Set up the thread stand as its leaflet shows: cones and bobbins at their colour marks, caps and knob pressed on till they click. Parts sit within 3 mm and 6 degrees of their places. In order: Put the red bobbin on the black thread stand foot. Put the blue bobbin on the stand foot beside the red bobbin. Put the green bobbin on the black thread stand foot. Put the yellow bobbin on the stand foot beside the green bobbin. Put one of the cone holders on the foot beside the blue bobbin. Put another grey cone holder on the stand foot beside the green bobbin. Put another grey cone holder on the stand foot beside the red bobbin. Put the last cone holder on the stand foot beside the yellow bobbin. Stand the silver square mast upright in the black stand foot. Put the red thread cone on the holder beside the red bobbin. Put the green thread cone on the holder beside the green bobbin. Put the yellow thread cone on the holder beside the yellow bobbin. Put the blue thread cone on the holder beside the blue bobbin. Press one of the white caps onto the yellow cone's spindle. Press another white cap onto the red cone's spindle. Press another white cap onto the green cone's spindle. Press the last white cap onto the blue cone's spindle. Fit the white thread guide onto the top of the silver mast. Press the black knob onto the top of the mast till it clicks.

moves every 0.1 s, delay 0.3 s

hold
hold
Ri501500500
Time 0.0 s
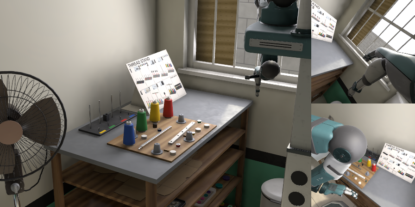C520 R618650732501588547510453588096t515488623i523605624m506606625e624554745

Ri502500500m501500500
Rm502500500
Rm502500500
hold
Ri501500500
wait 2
B505500500
B517500500
B529500500
B532500500
B523500500
hold
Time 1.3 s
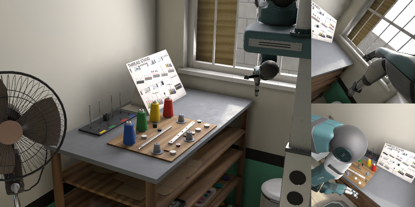C520 R617649733500588547511453588096t515488623i524605624m506606625e621554746

hold
hold
hold
hold
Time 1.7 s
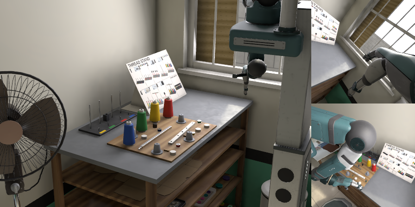C520 R607650738501588547510454588096t515488623i524605624m506606625e612554750

hold
hold
hold
hold
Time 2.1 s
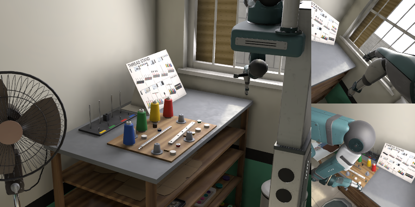C520 R607650738501588547510454588096t515488623i524605624m506606625e613554750

R492502500499497499500t500504501i500494501m500495500
R485504499498493499500t500511501i500485501m500488500
R474506498497488498500t500513501i500486501m500488500
R465508498496485498500t500513500i500489500m500488500
